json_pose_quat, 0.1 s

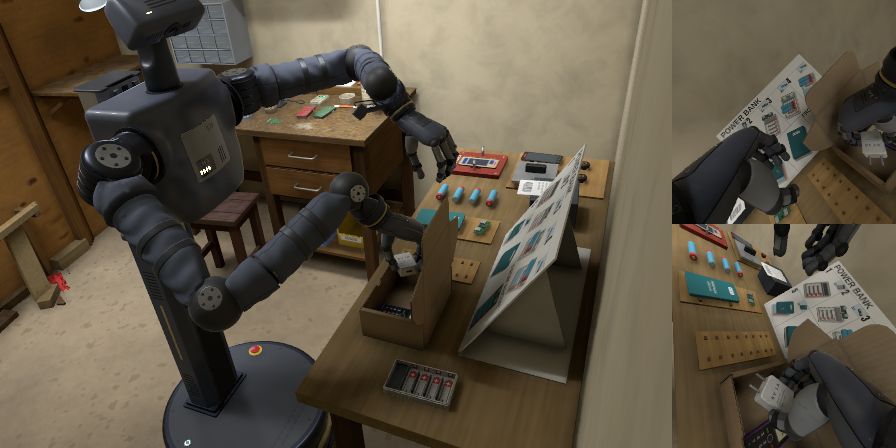R 573 -10 106, 4 -6 -100, 79 61 0, 33, tips 15 21 124, 22 69 126, 5 69 126, -13 63 121, -28 65 110. L 583 145 233, 13 -4 -99, -95 29 -14, 34, tips 15 -22 124, 21 -71 125, 4 -71 125, -12 -72 122, -28 -74 109. Base. Camera 877 -850 780, -40 74 -53, 91 41 -12
{"right": {"position": [0.573, -0.010, 0.106], "rotation": [0.029, 0.440, 0.897, -0.017], "gripper": 0.033, "thumb": [0.015, 0.021, 0.124], "index": [0.022, 0.069, 0.126], "middle": [0.005, 0.069, 0.126], "ring": [-0.013, 0.063, 0.121], "little": [-0.028, 0.065, 0.110]}, "left": {"position": [0.583, 0.145, 0.233], "rotation": [0.041, -0.592, 0.803, -0.054], "gripper": 0.034, "thumb": [0.015, -0.022, 0.124], "index": [0.021, -0.071, 0.125], "middle": [0.004, -0.071, 0.125], "ring": [-0.012, -0.072, 0.122], "little": [-0.028, -0.074, 0.109]}, "base": [0.000, 0.000, 0.000]}

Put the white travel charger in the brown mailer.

{"right": {"position": [0.574, -0.012, 0.100], "rotation": [0.030, 0.436, 0.899, -0.017], "gripper": 0.018, "thumb": [0.016, 0.038, 0.120], "index": [0.021, 0.060, 0.123], "middle": [0.005, 0.062, 0.124]}, "left": {"thumb": [0.015, -0.023, 0.124], "index": [0.021, -0.072, 0.125], "middle": [0.004, -0.072, 0.125]}}
